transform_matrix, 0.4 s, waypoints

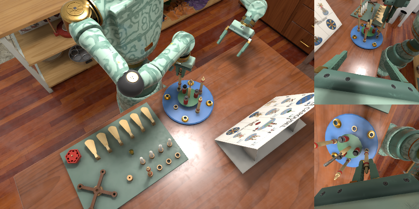R 357 -4 920, 0 -1 -100, -97 -25 1, 16. L 454 255 944, -6 -77 -63, -100 9 0, 110. Base. Camera 716 -517 1765, -35 33 -88, 75 66 -5
right matrix: 0.253 -0.968 -0.004 0.357 -0.968 -0.253 -0.005 -0.004 0.004 0.006 -1.000 0.920; gripper: 0.016
left matrix: -0.057 -0.996 -0.064 0.454 -0.630 0.085 -0.772 0.255 0.775 -0.004 -0.632 0.944; gripper: 0.110
base: 0.000 0.000 0.000

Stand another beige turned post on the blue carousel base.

right matrix: 0.254 -0.967 0.001 0.356 -0.967 -0.254 0.002 -0.004 -0.002 -0.002 -1.000 0.909; gripper: 0.000
left matrix: -0.057 -0.996 -0.064 0.455 -0.629 0.086 -0.773 0.256 0.775 -0.004 -0.632 0.944
